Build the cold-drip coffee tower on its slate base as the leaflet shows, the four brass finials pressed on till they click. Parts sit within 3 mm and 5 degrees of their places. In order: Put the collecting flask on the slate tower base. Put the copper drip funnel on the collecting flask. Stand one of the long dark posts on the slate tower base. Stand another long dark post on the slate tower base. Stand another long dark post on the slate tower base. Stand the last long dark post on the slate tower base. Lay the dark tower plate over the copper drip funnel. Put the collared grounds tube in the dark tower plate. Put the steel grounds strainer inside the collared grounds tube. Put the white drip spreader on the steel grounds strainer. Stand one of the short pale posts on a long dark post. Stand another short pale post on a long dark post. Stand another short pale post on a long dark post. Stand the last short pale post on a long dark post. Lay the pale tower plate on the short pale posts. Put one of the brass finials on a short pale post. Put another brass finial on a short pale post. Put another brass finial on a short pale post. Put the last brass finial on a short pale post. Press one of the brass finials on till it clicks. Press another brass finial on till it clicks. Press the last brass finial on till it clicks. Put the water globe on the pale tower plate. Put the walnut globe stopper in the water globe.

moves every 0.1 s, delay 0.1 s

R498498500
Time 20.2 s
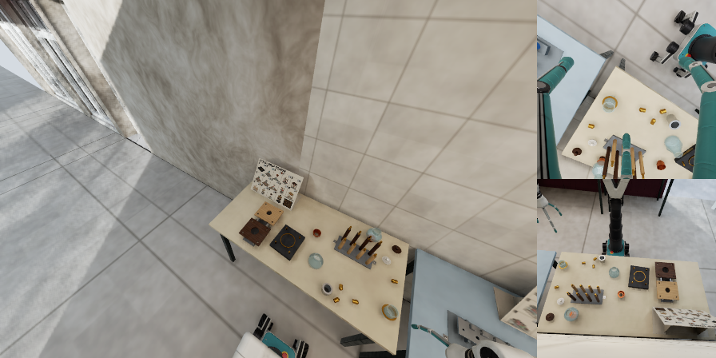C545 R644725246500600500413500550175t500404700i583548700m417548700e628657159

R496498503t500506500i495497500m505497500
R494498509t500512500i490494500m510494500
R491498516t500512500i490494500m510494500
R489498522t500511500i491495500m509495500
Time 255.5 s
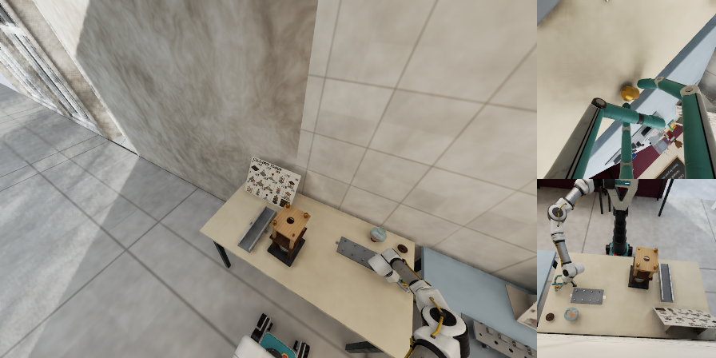C545 R689784321570571488570429488058t500553654i523513700m477513700e630672262

Ri492496500m508496500
Ri491495499m509495499
Ri491495499m509495499
Ri491495498m510494498
Ri491495498m510495498
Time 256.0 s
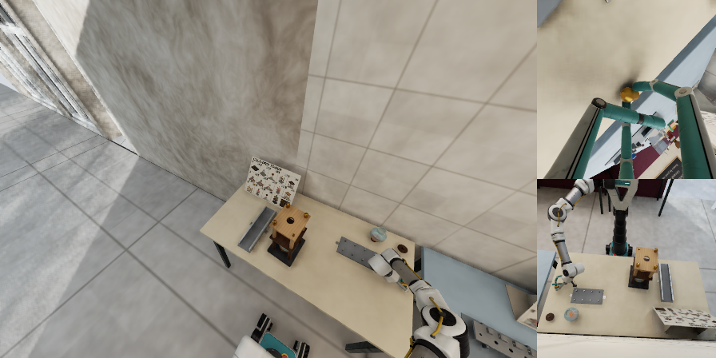C545 R689784321570571488570429488045t500553654i515508699m485508699e630672262

Ri491496498
hold
hold
Ri492498498
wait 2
R498485500501500501500
R495472500502501504500
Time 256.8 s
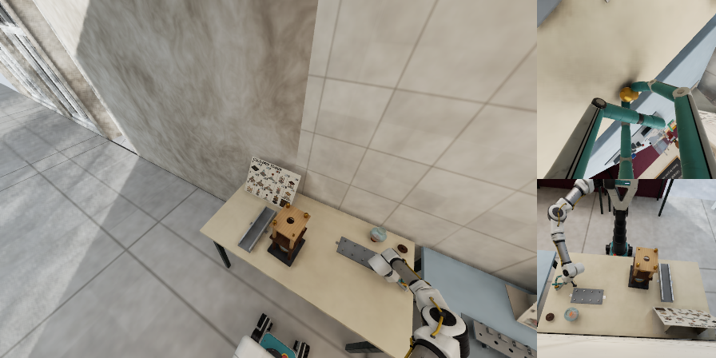C545 R688783321569571488570430488044t500553654i514507699m485506700e630671262

R483459503503503507500
R468455506505504511500
R454456510506504513500
R448458511506504513500
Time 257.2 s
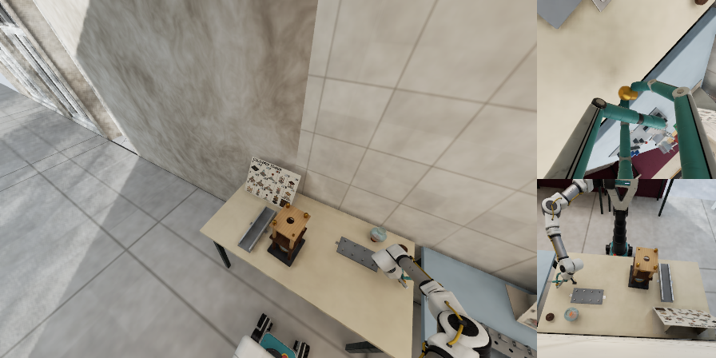C545 R679770323561579490577439482043t500553654i514506699m486505700e635661256

R445461511506504513500
R444462512505505513500
R444462511505505513500
R443462511505505514500e502484495
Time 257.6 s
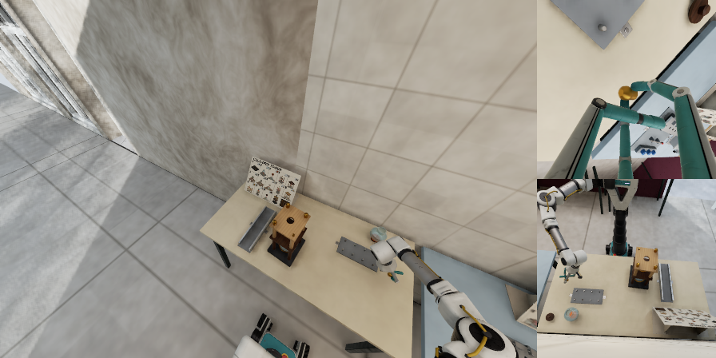C545 R659758327548588493584453474043t500553654i514506699m486505700e636654253

R444463511506504514500
R444463512506504513500
R444463511506504513500
R444463511506504513500
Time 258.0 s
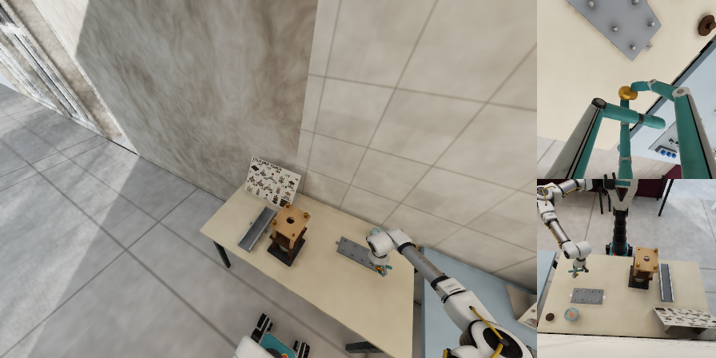C545 R639746332533594498589468467043t500553654i514507699m486505700e637648251

R444464511506504514500
R445464511505504514500
R445464511505504513500
R444464512506504513500e498491502
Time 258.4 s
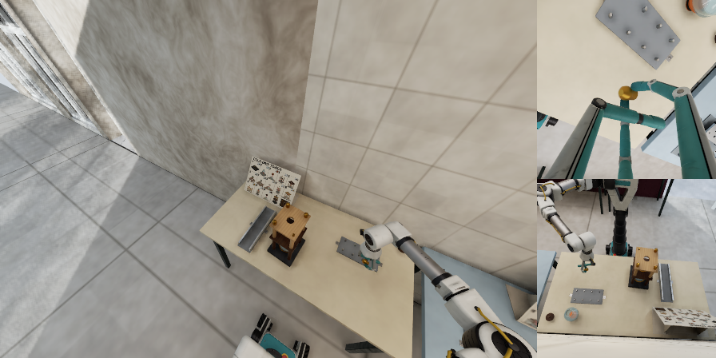C545 R619734336517598503591485461043t500553654i514507699m486505700e636646251

R444464511506504513500
R444464511506504514500
R444465511506504514500
R444465511506504514500
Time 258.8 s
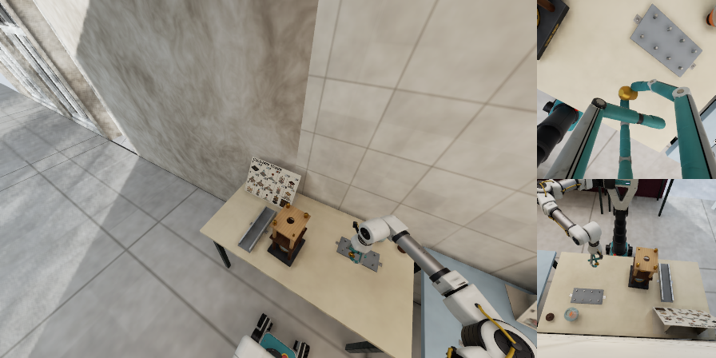C545 R600723340502599510590503456043t500553654i514507699m486505700e635643253

R444465510506504513500
R444465510506504513500
R444465511506504513500
R444466511506504514500e495496508
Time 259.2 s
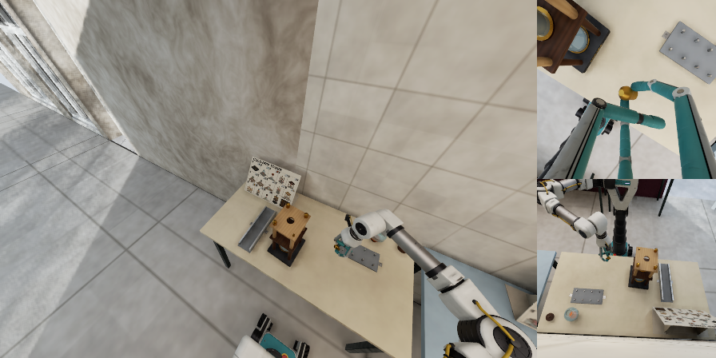C545 R580711345488598518586519453043t500553654i514507699m486505700e634642256

R444466511506504514500
R443466510506504514500
R443465511506504513500
R443466511506504513500
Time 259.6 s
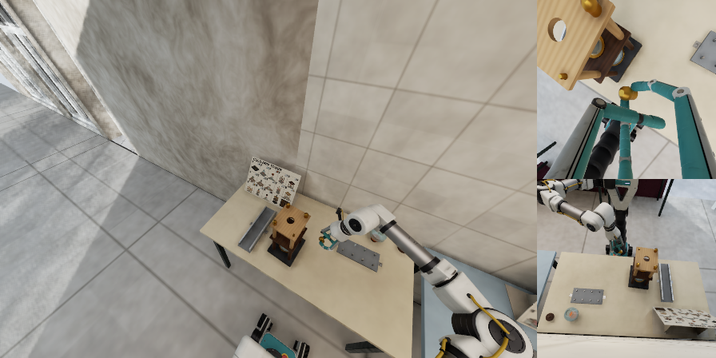C545 R560700349473593525579536450043t500553654i514507699m486505700e631640260

R443467511507504514500
R443472510507505515500
R447485509508505516500e498509506
R454500507508505516500
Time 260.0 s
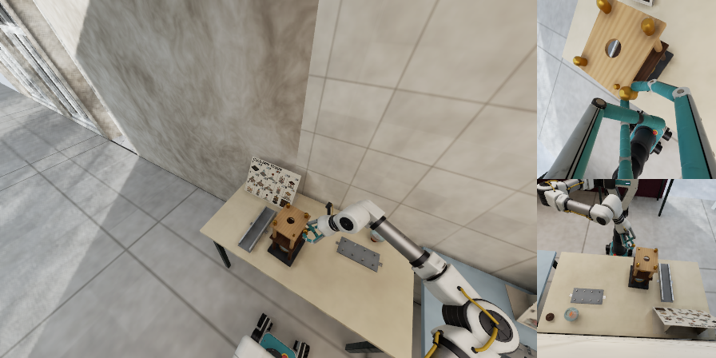C545 R540690353460585534569553450043t500553654i514507699m486505700e628640264

R470517504506504513500
R485524501504502509500
R496520500502501505500
hold
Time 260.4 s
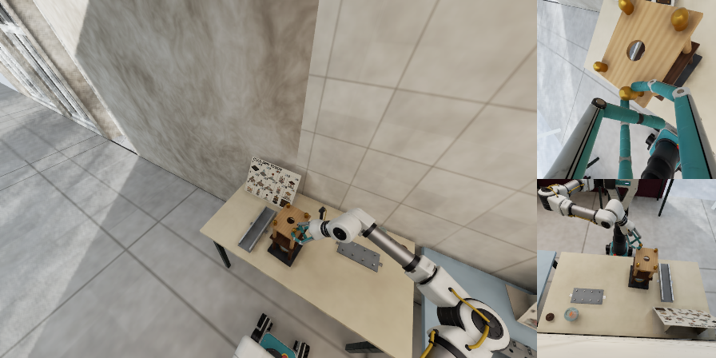C545 R532696354451577540560563451043t500553654i514507699m486505700e630646263

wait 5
R498499500
hold
hold
R498500499502500500500
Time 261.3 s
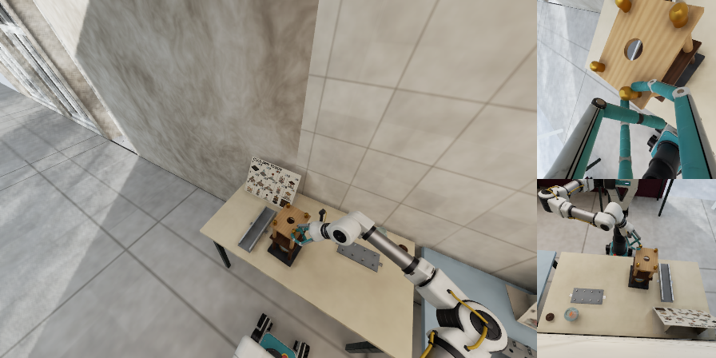C545 R532697355451577540559564451043t500553654i514507699m486505700e630647263

R499501497506500500500
R499502496508500500500
R499504497
R499505498
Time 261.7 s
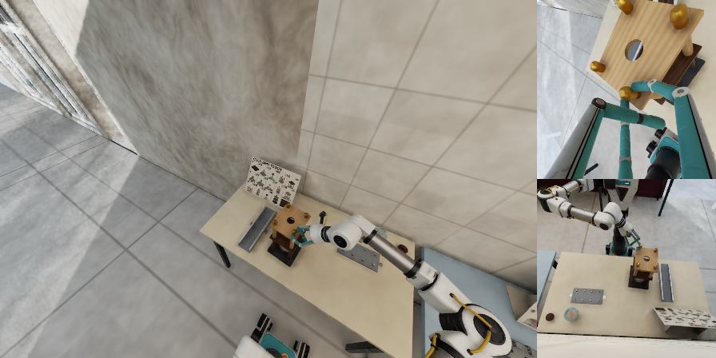C545 R532698354450574546559567455043t500553654i514507699m486505700e632649261

R498506500
R498506500
R498506499
R498505499
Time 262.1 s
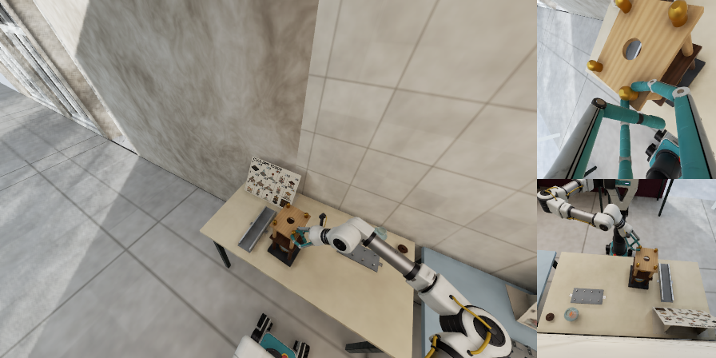C545 R532700354450574546559567456043t500553654i514507699m486505700e632650261

hold
hold
hold
Ri506503500m492504500
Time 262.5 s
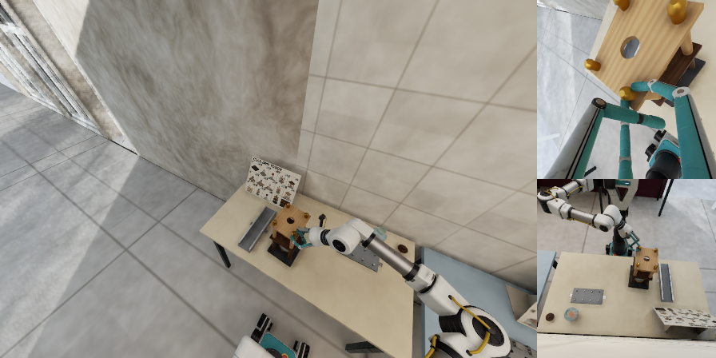C545 R532701354450574546559567456043t500553654i514507699m486505700e632651261

Ri507504500m494504499
Ri506504499
Ri507504500m493505500
R499499500i503503500m496504501
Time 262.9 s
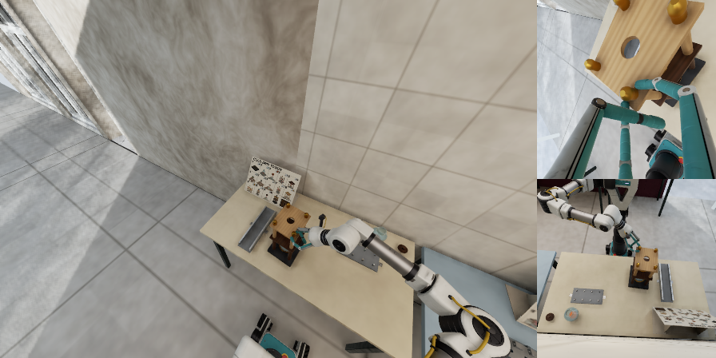C545 R532701354450574546559567456054t500553654i522511699m479509699e632651261

hold
Rm501502501
Rm501504501
Rm502505501
Rm502507501
Rm502508500
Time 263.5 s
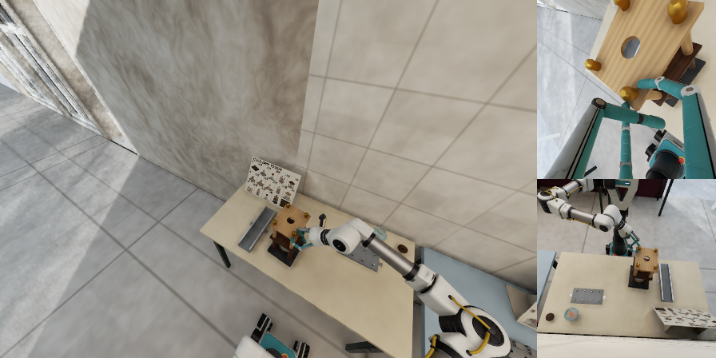C545 R532701354450574546559568456057t500553654i523513699m478512700e633651261

Rm500509500
Rm499508500
Rm497508501
Rm495507501
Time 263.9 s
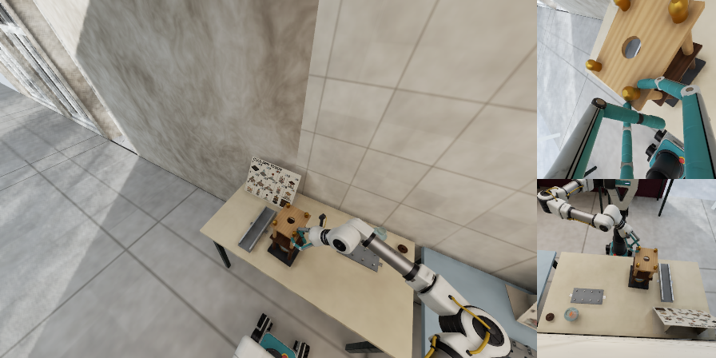C545 R532701355450574546559568456058t500553654i523513699m478514699e633651261

R499495500m494506502
R498486500m494505503
R498477499m496503502
R498472499m502497500
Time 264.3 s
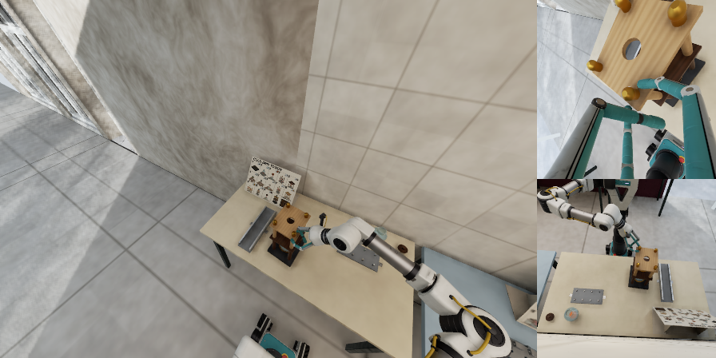C545 R532697354450574546559567456063t500553654i523513699m472519701e632649261

R498477499m504495499
R498486500m504496499
hold
Rm501499499
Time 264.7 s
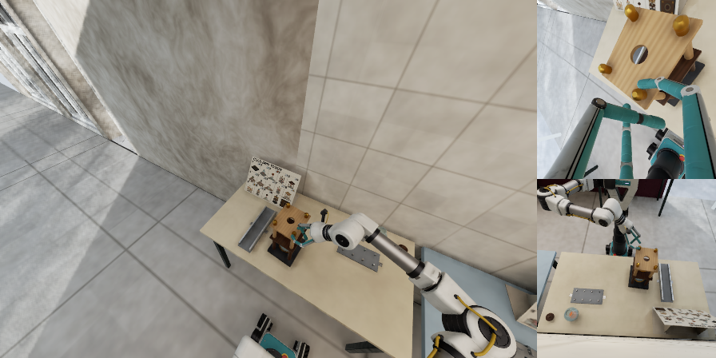C545 R532692354450574546559567456059t500553654i523513699m476514700e632647261

hold
Rt500496505m502499499
R497496492497500496500t500445545i496498500m505497500
R496493480492499491500
R492489464485498483500m504498500e484457511
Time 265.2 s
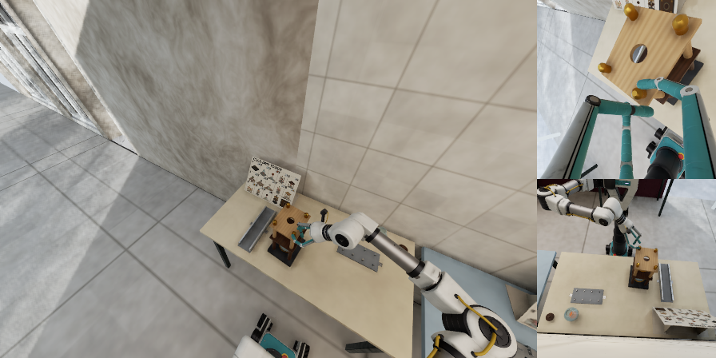C545 R532691352453577543562564454023t500508695i520512699m481511700e631644261

R490486451479498477500i497498501m505497500
R488484442476498472500t500498501i497498501
R488485438474497470500i496498500m504497500
R489486443475497472500i495497500m504497500
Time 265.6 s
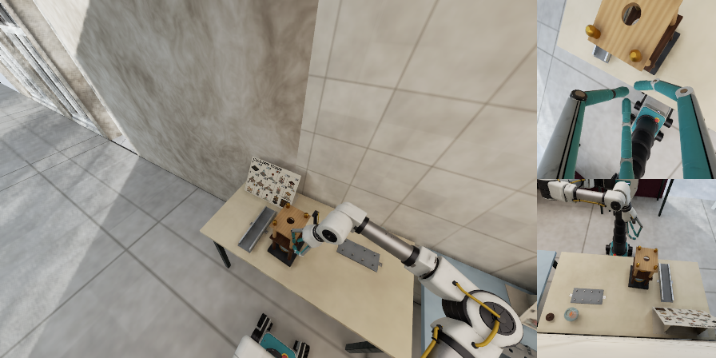C545 R531689332478595520577530443013t500498700i517509700m485508700e620624269

R491489453479498477500i495497500m505498500
R494492468486499484500i495497500m505498500
R497495483492499491500i495497500m505498500
Ri495497500m504497500
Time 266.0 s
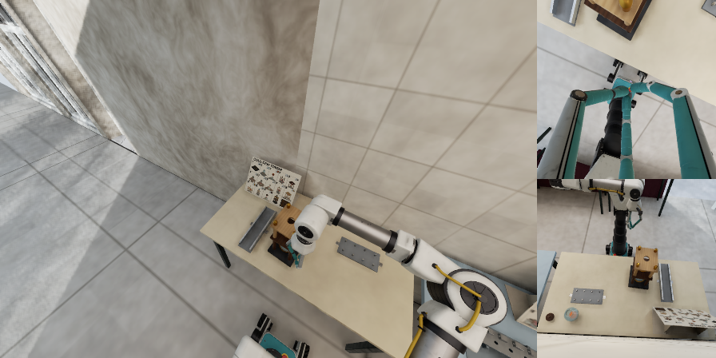C545 R531686318499600501581501442004t500498700i510506700m491505700e609614274

Ri495497500m505497500
Ri495497500m505497500
Ri494497499m506497499
Rt500504498i494497497m506497497
Rt500506498i493496497m507496497
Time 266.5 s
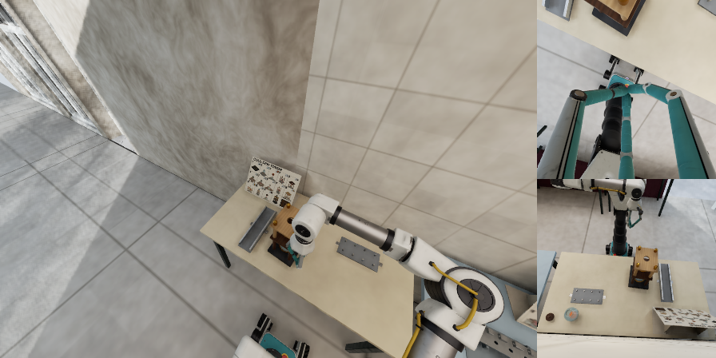C545 R531686317500600500582500442000t500497700i506504700m494504700e608614275

R497500500m507496497
hold
Rt500505498
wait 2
Ri494497497m506496497 B501499501
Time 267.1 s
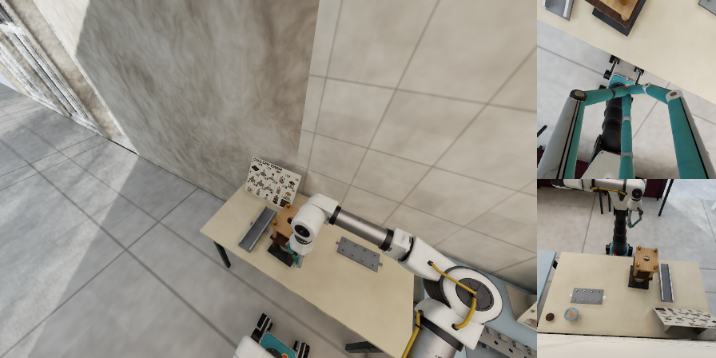C545 R531686318500600500582500442000t500497700i506504700m494504700e608614275

B507495510
Rt500504498 B519489524
Rm506497498 B531482540
B541476553
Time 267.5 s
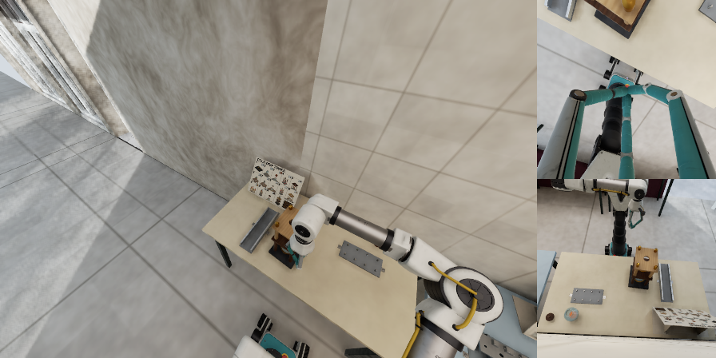C545 R532686318501600500582499442000t500497699i506504699m494504700e611615275

R503499499 B549472562
Ri495497498 B553471567
B553471567
B550473563
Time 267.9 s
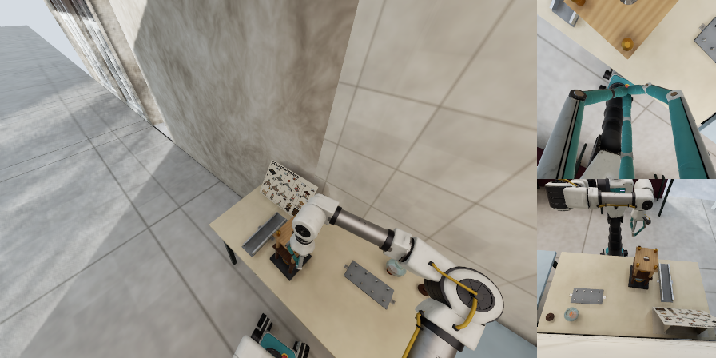C545 R531686317500600500582500442000t500497699i506504699m494504700e608615275

B544477555
B534482543
B522488528
B509495513
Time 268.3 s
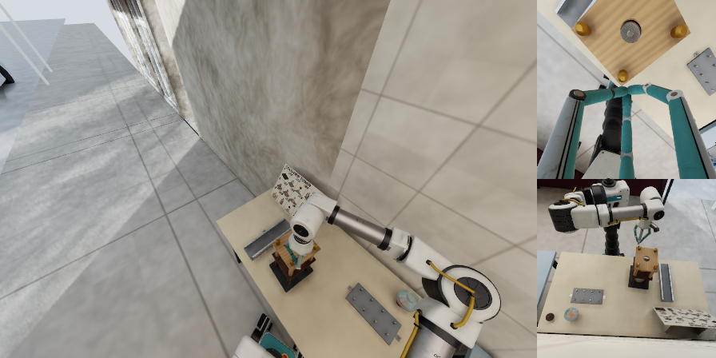C545 R528686317500600500582500442000t500497699i506504699m494504700e604614276

Rt500503498m505497497
hold
Rm505497498
Ri495498498
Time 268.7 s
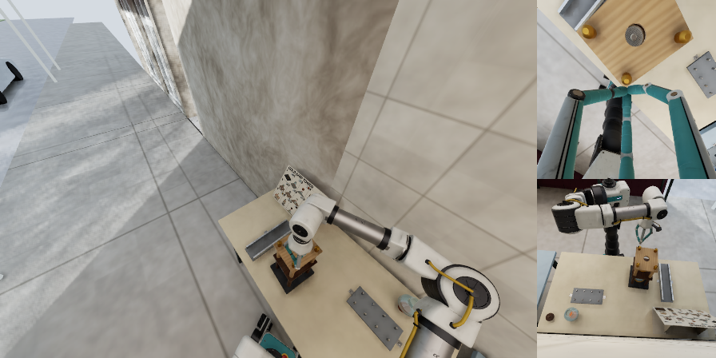C545 R530686318501600500582499442000t500496699i506504699m494504699e607614276

hold
hold
hold
hold
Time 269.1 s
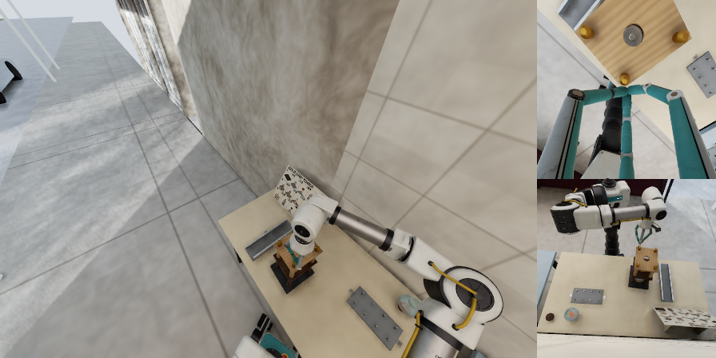C545 R531686317500600500582500442000t500496699i506504699m494504700e608614275

hold
R497506501
R495513503500499500500
R495519503
R497519502
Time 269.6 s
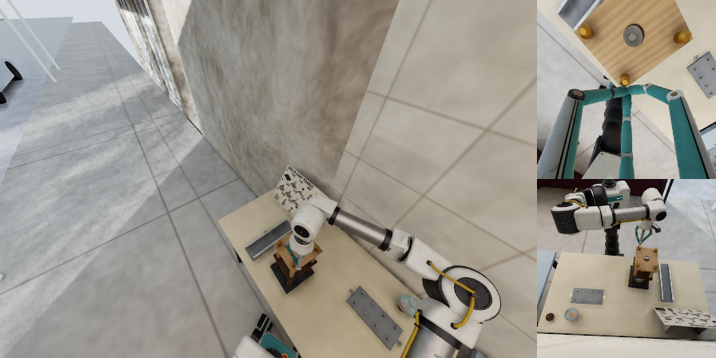C545 R530689318500600500582500443000t500496699i506504699m494504700e608616277

R498513500
Rm505498498
hold
R499499500
